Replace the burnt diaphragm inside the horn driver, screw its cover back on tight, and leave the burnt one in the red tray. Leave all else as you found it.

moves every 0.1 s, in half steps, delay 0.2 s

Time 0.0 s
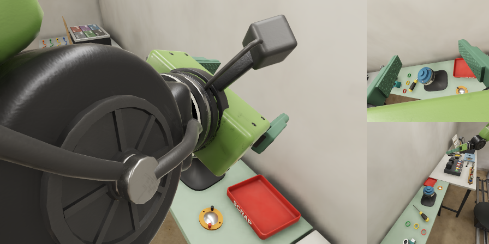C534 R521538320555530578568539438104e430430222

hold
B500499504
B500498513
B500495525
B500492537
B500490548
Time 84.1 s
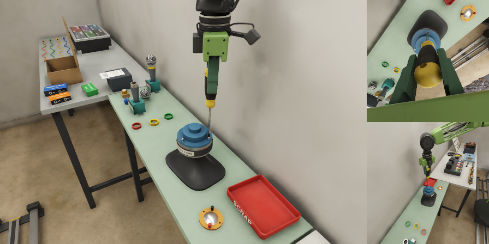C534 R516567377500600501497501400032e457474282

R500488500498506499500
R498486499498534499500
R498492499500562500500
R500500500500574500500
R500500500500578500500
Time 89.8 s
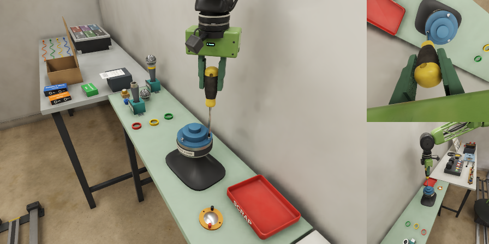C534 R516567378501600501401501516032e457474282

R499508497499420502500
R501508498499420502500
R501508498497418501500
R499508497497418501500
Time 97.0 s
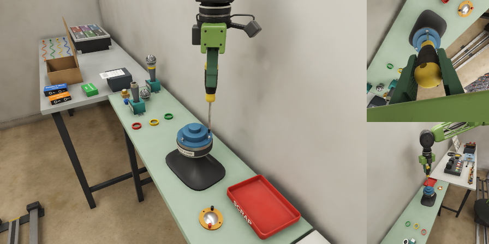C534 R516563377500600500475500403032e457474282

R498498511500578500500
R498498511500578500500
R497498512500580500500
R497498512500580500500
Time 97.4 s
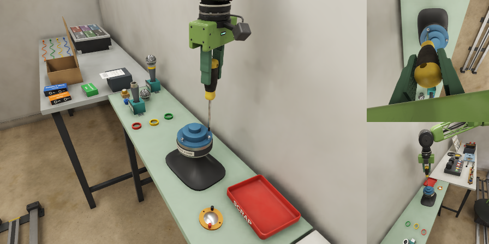C534 R516563379500600500424500435032e457475283

R496498514500580500500
R497496517500580500500
R495496516500580500500
R494498515500578500500
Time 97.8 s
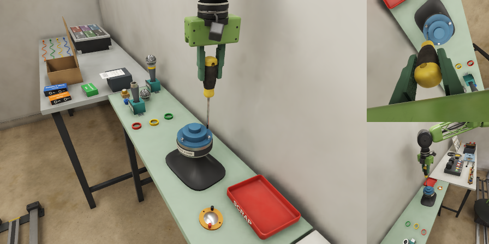C534 R515562382500600500400500491032e457477286

R494498515500576500500
R494498515500576500500
R492498514500578500500
R490498513500578500500
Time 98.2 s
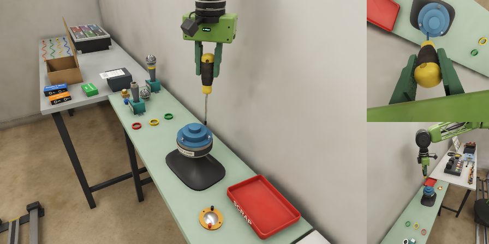C534 R514562386500600500412500548032e457479288

R488498512500576500500
R488498512500576500500
R488498509500576500500
R489498507500576500500
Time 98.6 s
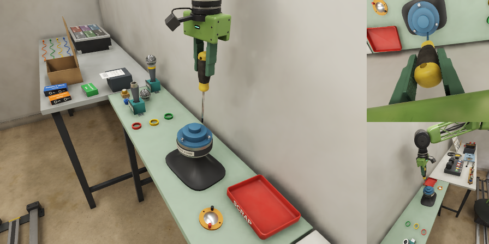C534 R512561389500600500454500589032e456480290

R489498507500578500500
R489498507500578500500
R487500506500576500500
R488498505500576500500
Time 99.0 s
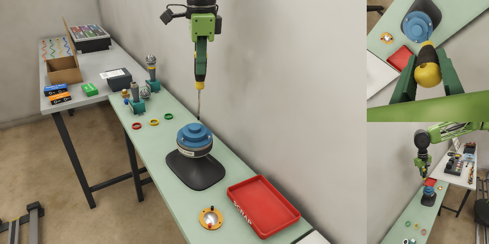C534 R509561390500600500512500599032e454480290

R490500506500578500500
R491500504500580500500
R492500502498580499500
R493498500498580499500
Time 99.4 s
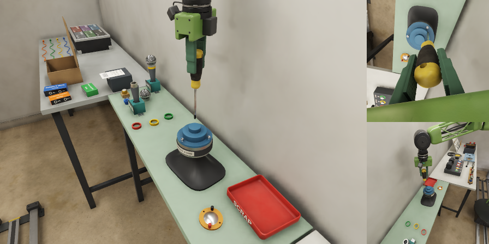C534 R507561392500600500566500576032e453480291

R497500501500576500500
R498498499500550500500
hold
hold
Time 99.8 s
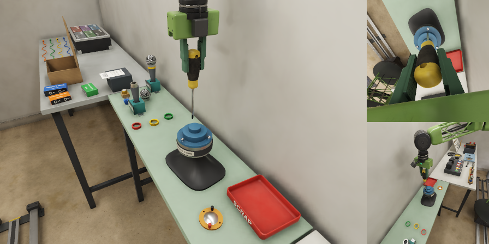C534 R506561392500600500596500528032e452480291

hold
R502510501501490498500
R501518503503480499500
R500522504502478501500
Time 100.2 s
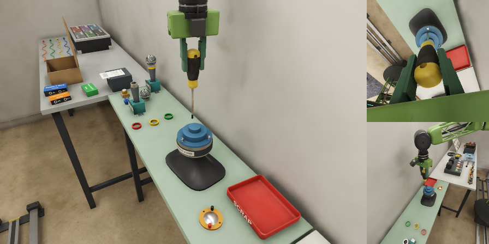C534 R506561392500600499597500526032e452480291

R502520504500478500500
R501516503500486500500
R500510500
hold
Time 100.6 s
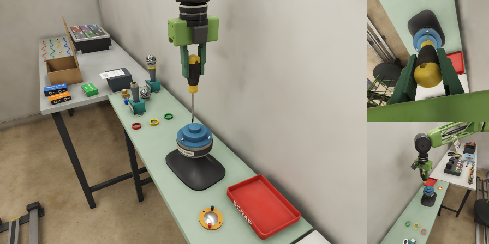C534 R506566393500600500591500541032e453481292

R500502500
hold
R500500500
R500502500
R500508500
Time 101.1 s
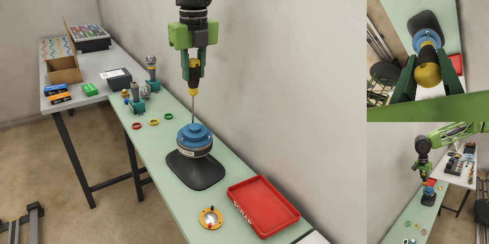C534 R506567393500600500591500541032e453481292

R500514500500494500500
R500510500500466500500
R502508501500436500500
R501508503500422500500
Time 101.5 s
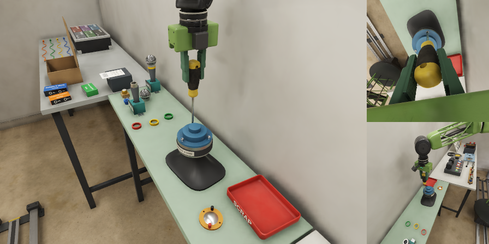C534 R506568392500600501589500546032e453481292

R501508503500418500500
R499508502501418498500
R499508502501418498500
R501508503500418500500
